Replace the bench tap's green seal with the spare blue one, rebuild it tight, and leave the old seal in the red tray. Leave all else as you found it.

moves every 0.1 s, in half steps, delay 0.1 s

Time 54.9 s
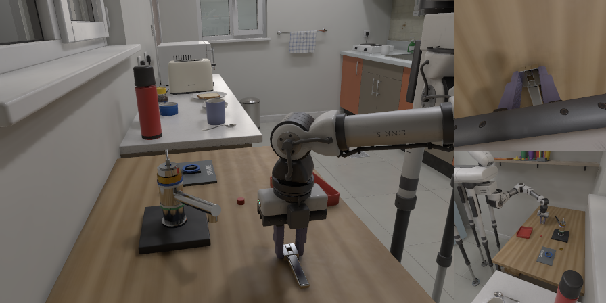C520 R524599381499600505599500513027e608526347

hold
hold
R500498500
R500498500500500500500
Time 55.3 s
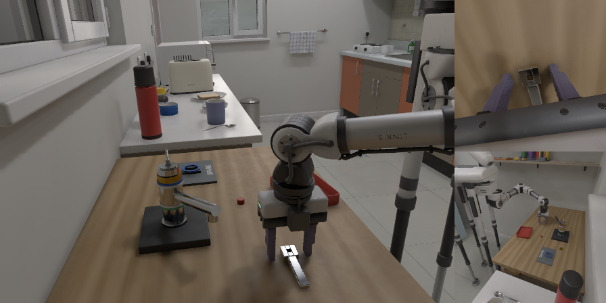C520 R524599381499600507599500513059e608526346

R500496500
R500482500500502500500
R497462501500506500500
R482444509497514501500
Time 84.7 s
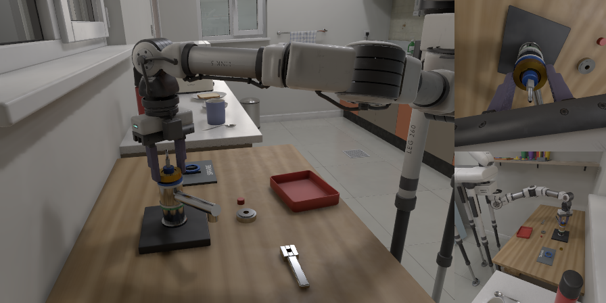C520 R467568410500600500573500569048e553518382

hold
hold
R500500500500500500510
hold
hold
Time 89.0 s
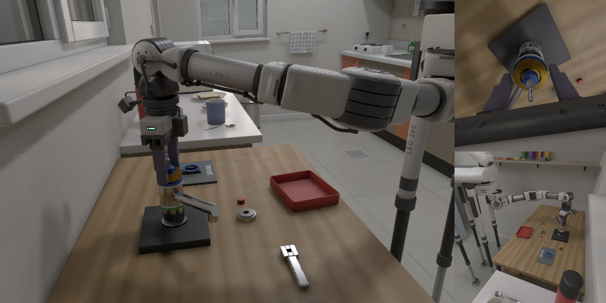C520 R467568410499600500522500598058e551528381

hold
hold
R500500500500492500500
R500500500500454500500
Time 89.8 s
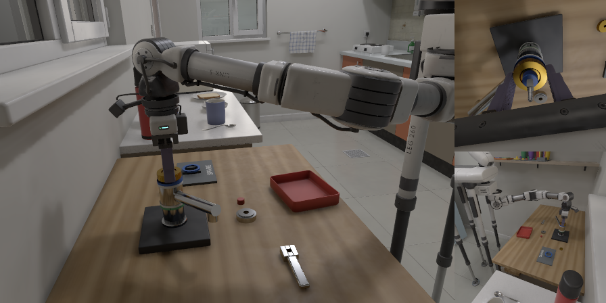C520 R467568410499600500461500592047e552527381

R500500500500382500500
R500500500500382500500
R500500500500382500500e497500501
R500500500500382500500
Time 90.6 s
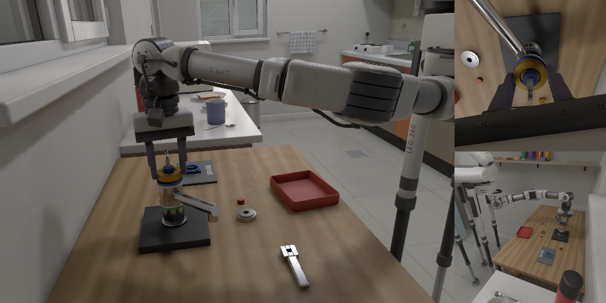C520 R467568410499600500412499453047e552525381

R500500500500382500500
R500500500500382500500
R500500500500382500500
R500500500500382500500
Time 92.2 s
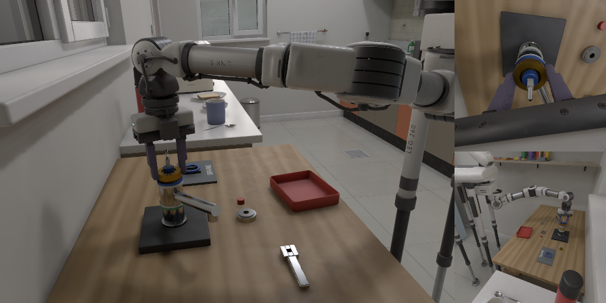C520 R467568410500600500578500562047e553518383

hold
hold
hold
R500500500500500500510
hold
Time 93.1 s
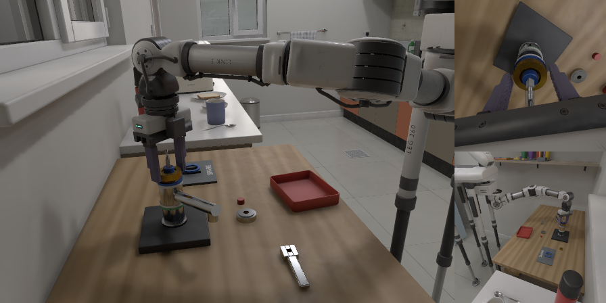C520 R467568410500600500563500577057e553517383

R500500500500602500500
R498500499500614500500
R500500500500614500500
R500500500500616500500
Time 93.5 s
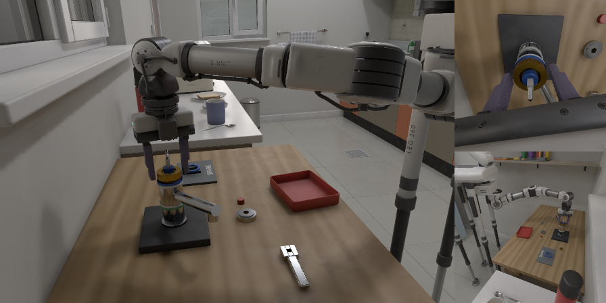C520 R467568410500600500598500518057e553520382

R500500500499616502500
R500500500500616500500
R500500500500616500500
R500500500500616500500
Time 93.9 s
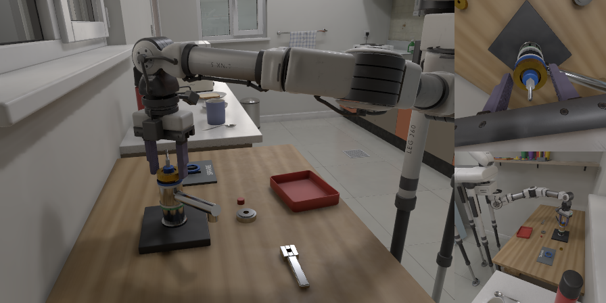C520 R467568410499600500586500449057e553521382

R500500500500616500500
R500500500500616500500e496516498
R500500500500614500500
R500502500500614500500
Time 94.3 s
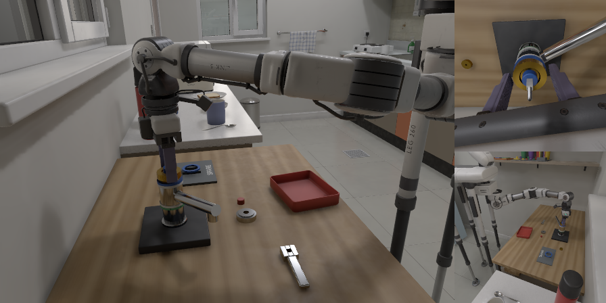C520 R467568410499600500521500402057e552523382

R500500500500616500500
R500500500500616500500
R500500500500616500500
R500500500500616500500
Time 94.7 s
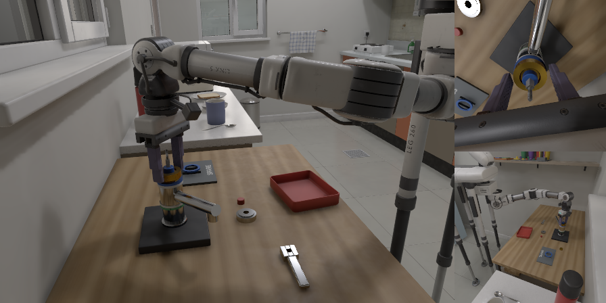C520 R467568410499600500436499423057e552525381

R500500500500616500500
R500500500500616500500
R500500500500616500500
R500500500500614500500
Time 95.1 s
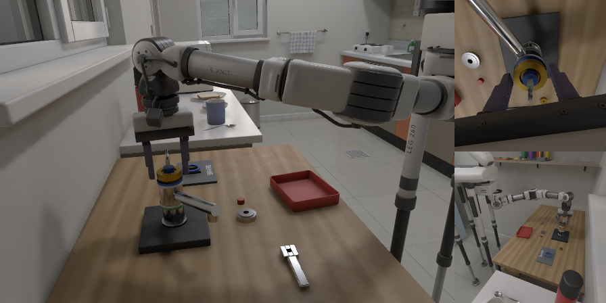C520 R467568410499600500401499485057e552526381

R500500500500614500500
R500500500498616499500
R500500500498616499500
R500500500500616500500
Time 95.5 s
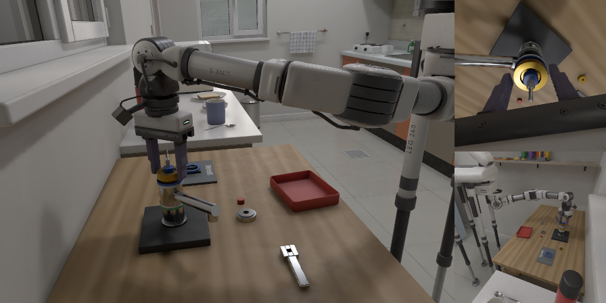C520 R467568410499600500421500561057e552527381

R500500500500616500500
R500500500500616500500
R499500502500592500500
R500500500500548500500
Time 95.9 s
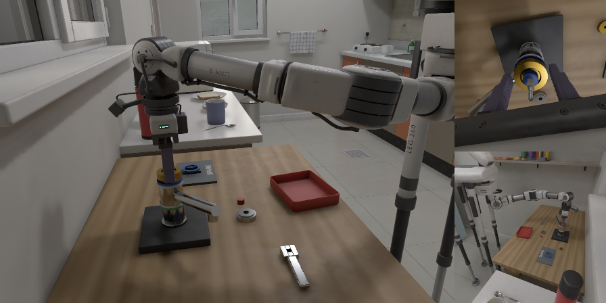C520 R467568410499600500491500600057e552527381

hold
hold
hold
R500500500500500500478
hold
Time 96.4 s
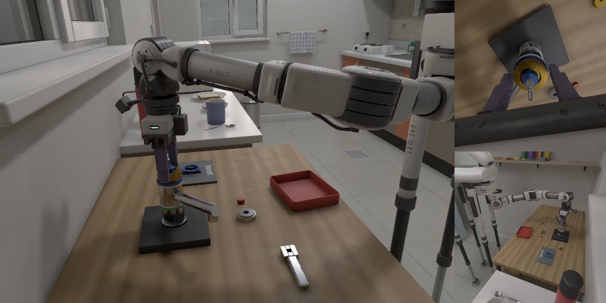C520 R467568410499600500512500599057e552527381

hold
hold
hold
hold
R500500500500474500500
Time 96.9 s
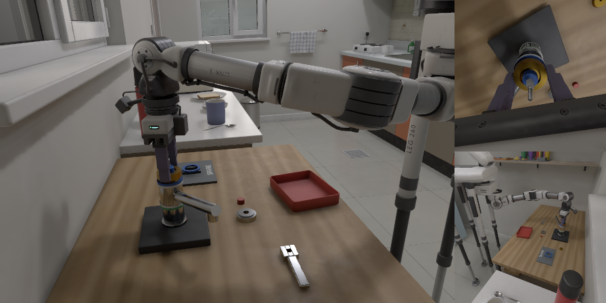C520 R467568410499600500512500599048e552527381

R500500500500432500500
R500500500500398500500e496500503
R500500500500386500500
R500500500500384500500
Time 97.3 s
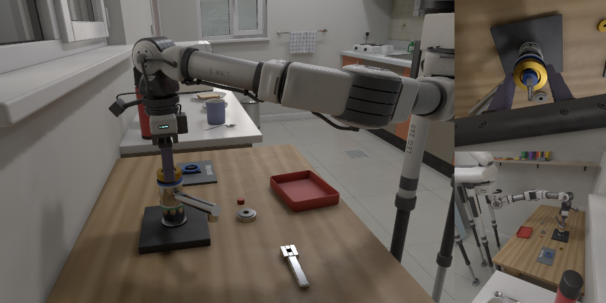C520 R467568410499600500472500596048e552527381

R500500500500382500500
R500498500500382500500
R500498500500382500500
R500498500500384500500
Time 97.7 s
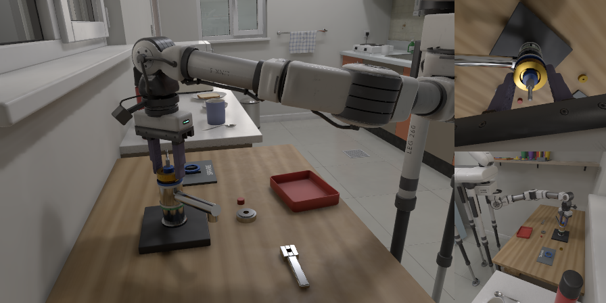C520 R467568410499600500410500544048e552526382

R500498500500384500500
R500498500500384500500
R500498500500384500500
R500498500500382500500e500500500
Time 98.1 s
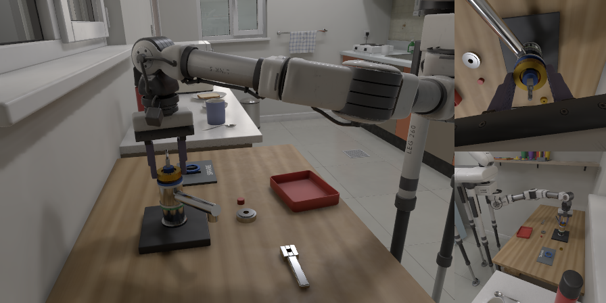C520 R467568410500600500406500465048e552525382

R500498500500382500500
R500498500500384500500
R500498500500384500500
R500496500499382502500
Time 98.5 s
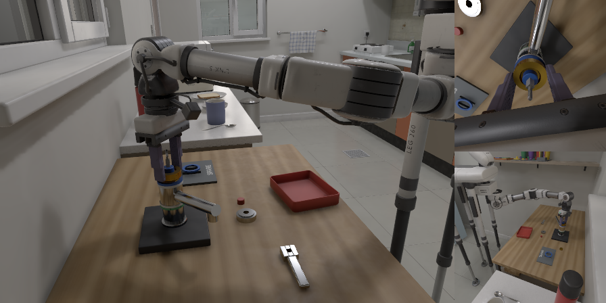C520 R467568410500600500462500407048e552524382

R500496500499382502500
R500496500500384500500
R500496500500384500500
R500496500500384500500
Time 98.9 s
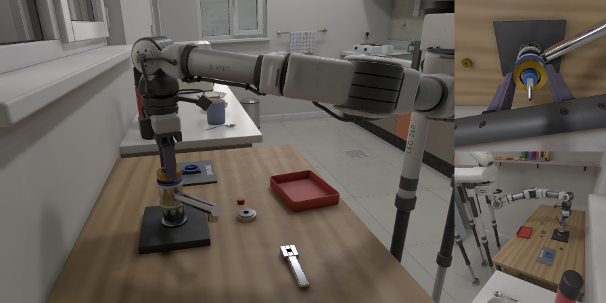C520 R467568410500600500542500409048e552523382

R500496500500384500500
R500496500500382500500
R500496500500382500500
R500498500500384500500
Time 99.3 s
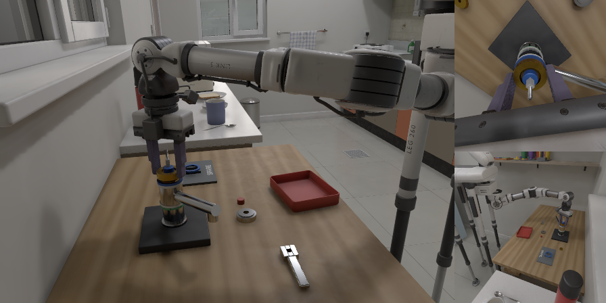C520 R467567410499600500595501469048e553521382

R500500500500384500500
R500500500500384500500
R500498500500384500500
R500498500500408500500
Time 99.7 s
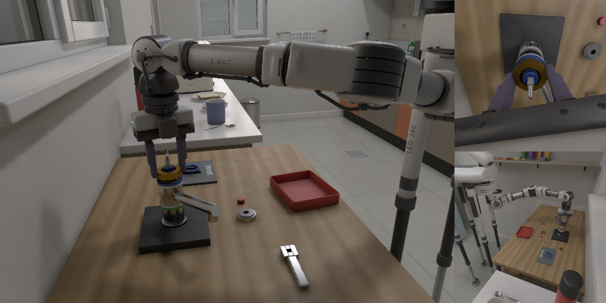C520 R467567410499600500587501549048e553518382

R500498500500452500500
R500500500500486500500
hold
hold
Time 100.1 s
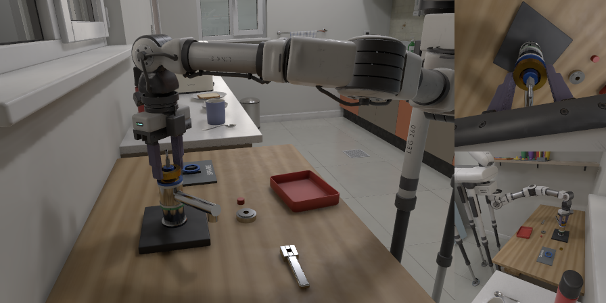C520 R467567410499600500560501580048e553517383

R500482500500502500500
R500460500500506500500
R502428501500512500500
R504406505500518500500
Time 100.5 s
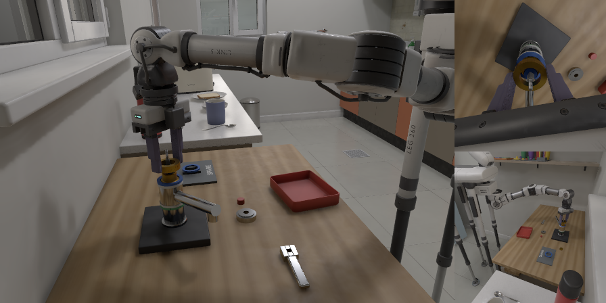C520 R467562410499600500562501578048e553515384

R513398518500522500500
R524410533498522499500
R531448543498522499500e510480503
R536494548500522500500e513498484
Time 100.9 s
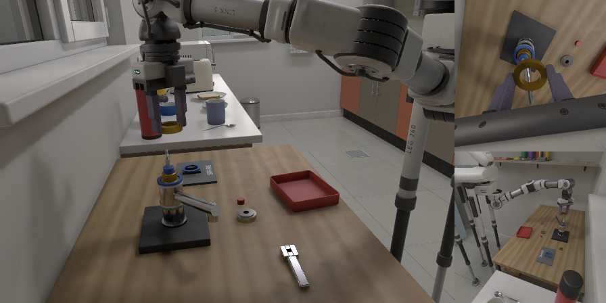C520 R472542416499600499574501567048e555506388

R539544552501522498500
R540574557501522498500
R543590561501524498500
R544592559502524501500
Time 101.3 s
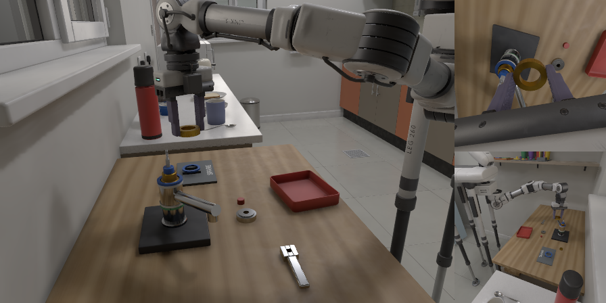C520 R479552426500600499583501556048e556509383

R544590559502524501500
R544590559500524500500
R541590560501524498500
R541592560501524498500
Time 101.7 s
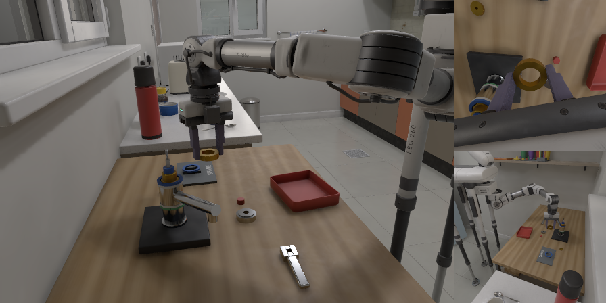C520 R488572438499600499591501541048e557515379

R538594556500522500500
R536592548500518500500
R523582530500512500500e489544499
R510564514
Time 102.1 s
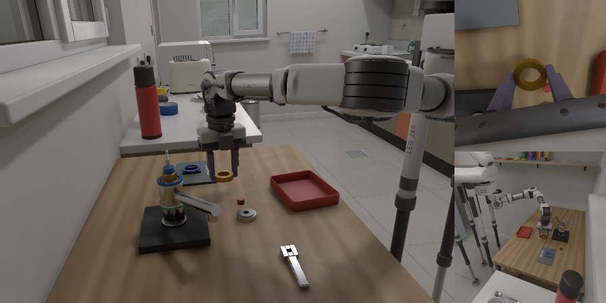C520 R495591448500600499596501527048e554523380

R503544504
R502526501
R500512500
hold
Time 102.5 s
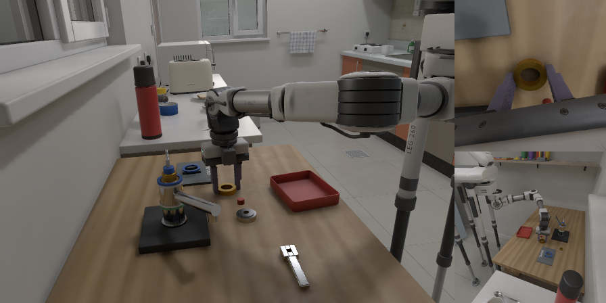C520 R496599449500600499597501526048e552529380

hold
hold
R500500500500500500519
hold
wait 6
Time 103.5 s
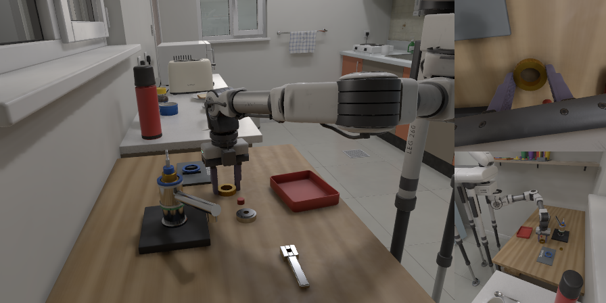C520 R496599449500600499597501526052e552529380

hold
hold
R500490500
R500474500
R494454490
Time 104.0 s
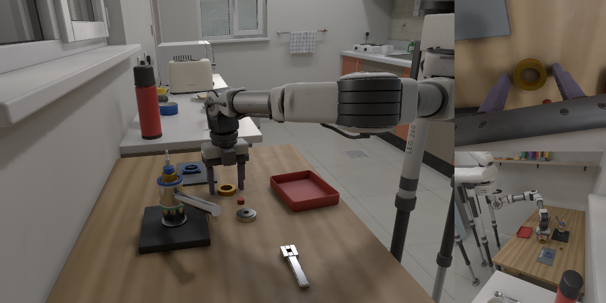C520 R496599449500600499597501526067e552529380

R483438476
R471432460
R461430446
R454432438
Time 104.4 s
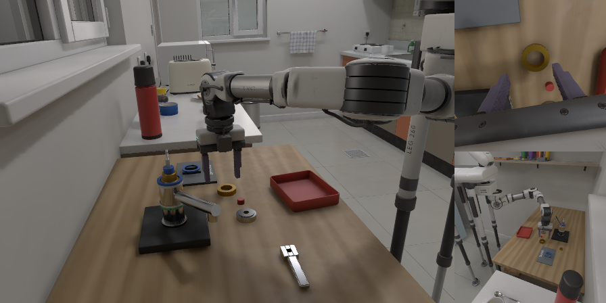C520 R493587445499600499597501526067e554523379

R454432433
R453432435
R453432435
R453434435
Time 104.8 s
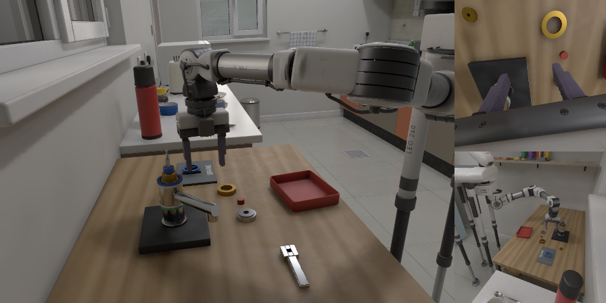C520 R483573432500600500597501526067e556518378

R453434435
R455434436500500500500
R455436438
R461446448
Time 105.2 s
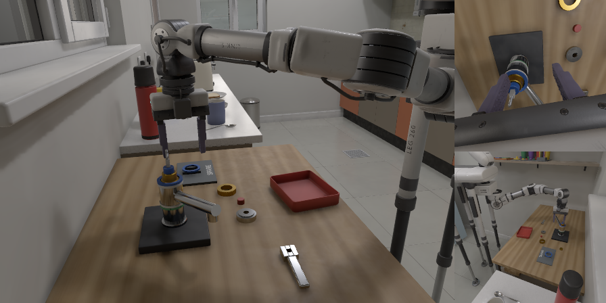C520 R474559419500600500597500526067e555514382

R471460460
R482476477
hold
hold
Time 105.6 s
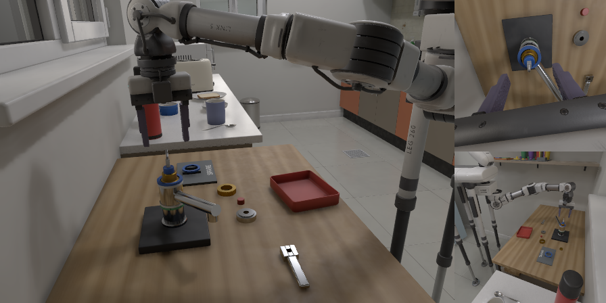C520 R468550410500600500597500526067e553512387

R501502498
R501500498
R500510500
R499526502500502500500
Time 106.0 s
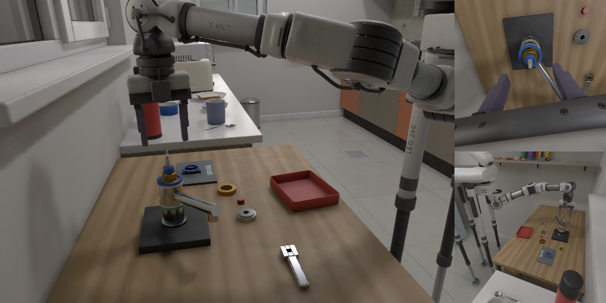C520 R467550410499600500597501526067e553512387

R500550500
R500572500
R500580500
R500572500
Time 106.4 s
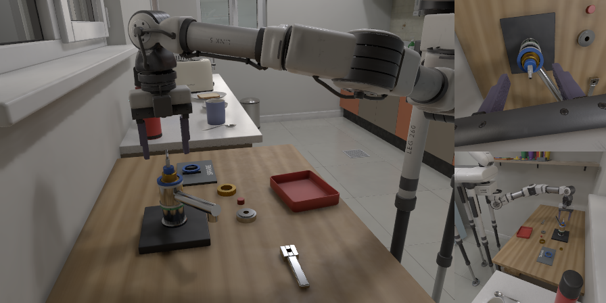C520 R467559410499600500597501525067e553516384

R500554500
R500534500
R500520500
hold
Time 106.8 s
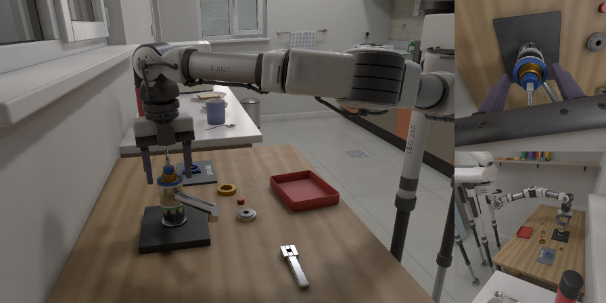C520 R467571410499600500597501525067e553521382

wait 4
R500500500500500500460
R500500500500500500460
R500500500500500500460
hold
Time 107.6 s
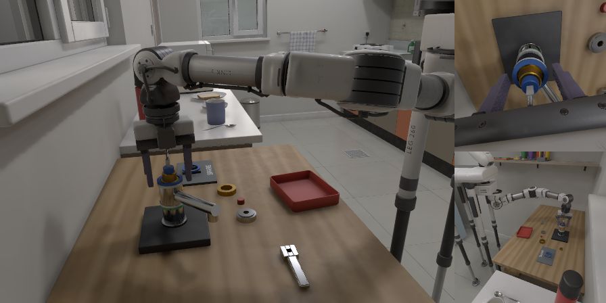C520 R467572410499600500597501525067e553521382

hold
R500500500500500500460
R500500500500500500490
R500500500500500500490
R500492500500500500490
R500478500
